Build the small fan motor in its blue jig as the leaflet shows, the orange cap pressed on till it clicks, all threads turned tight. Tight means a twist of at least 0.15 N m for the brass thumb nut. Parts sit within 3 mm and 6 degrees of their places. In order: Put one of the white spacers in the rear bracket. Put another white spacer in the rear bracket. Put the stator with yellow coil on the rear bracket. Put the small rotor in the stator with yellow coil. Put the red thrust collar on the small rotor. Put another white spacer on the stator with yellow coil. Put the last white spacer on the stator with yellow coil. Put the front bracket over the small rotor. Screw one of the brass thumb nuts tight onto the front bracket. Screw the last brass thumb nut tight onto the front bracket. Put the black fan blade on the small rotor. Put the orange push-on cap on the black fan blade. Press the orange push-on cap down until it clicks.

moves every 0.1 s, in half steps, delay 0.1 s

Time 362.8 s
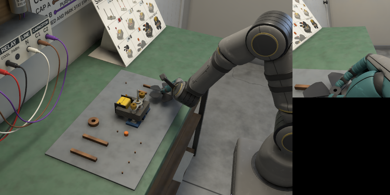C539 R524674478441567545561500579005t513528604i513553605m505537556e572582407

R482400443
R479400431499496498500t501508498m500501498
R476410417499496498500
R471422406499496496500
R469440399499496496500
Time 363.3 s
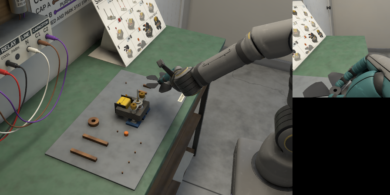C539 R520653463441568544559500580005t513528604i513553605m505537553e589575398

R467462393499496496500
R471486400499496498500
R475510414499496498500
R481522437
R487522458
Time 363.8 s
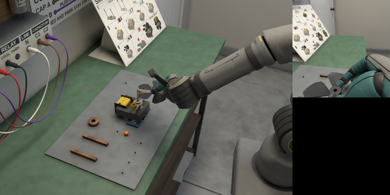C539 R514647442441569542557499582005t513528604i513553605m506538553e593574394

R492514477
hold
R498502499498498501500
hold
hold
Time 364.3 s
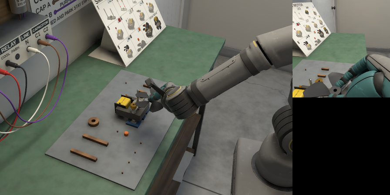C539 R512650436441569541556499583005t513528604i513553605m506538553e590575394

hold
R491500513
R481500528502500499500
R465502549
R455502562504500499500
R453502564
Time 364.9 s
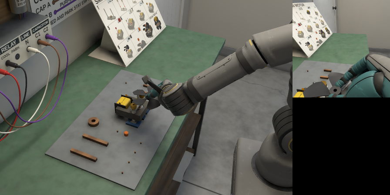C539 R509650441441569541556499583005t513528604i513553605m506538553e588575395

R457502557504500499500
R470502541
R482500526
R493502512
R497504505
